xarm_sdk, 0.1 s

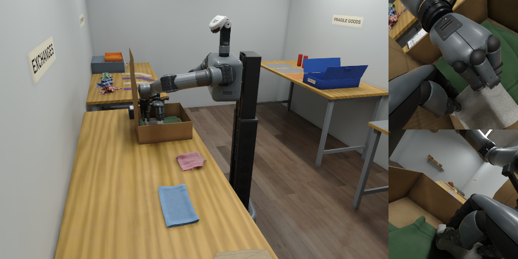R 436 -107 98, -9 47 -88, -15 87 48, 3, tips 15 34 123, 24 52 125, 6 54 128, -13 49 122. L 528 -91 100, -7 34 -94, -18 92 35, 2, tips 15 -33 125, 24 -50 125, 6 -52 126, -13 -48 121. Base. Camera 379 1777 860, -8 -91 -41, -100 8 1
right.set_servo_cartesian([436.0, -107.0, 98.2, 151.6, -0.3, -170.3])
right.set_gripper_position(23)
right.move_thumb(15.3, 33.9, 122.9)
right.move_index(23.9, 52.0, 125.4)
right.move_middle(5.6, 53.9, 127.6)
right.move_ring(-12.7, 49.0, 121.9)
left.set_servo_cartesian([527.7, -91.2, 100.3, 159.6, -0.2, -169.1])
left.set_gripper_position(15)
left.move_thumb(15.5, -32.6, 124.6)
left.move_index(23.7, -50.0, 124.8)
left.move_middle(5.6, -51.6, 126.1)
left.move_ring(-12.6, -47.7, 121.4)
base.move(0.0, 0.0, 0.0)

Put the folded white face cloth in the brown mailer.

right.set_servo_cartesian([438.0, -119.6, 86.1, 151.6, -0.4, -170.2])
right.set_gripper_position(0)
right.move_thumb(21.5, 68.3, 106.9)
right.move_index(21.7, 27.5, 113.6)
right.move_middle(5.6, 36.7, 118.4)
right.move_ring(-12.2, 47.9, 120.5)
left.set_servo_cartesian([530.7, -103.9, 89.2, 159.2, -0.1, -169.1])
left.set_gripper_position(0)
left.move_thumb(21.6, -72.8, 105.3)
left.move_index(21.8, -28.4, 114.2)
left.move_middle(5.6, -38.1, 118.3)
left.move_ring(-12.6, -48.4, 121.3)
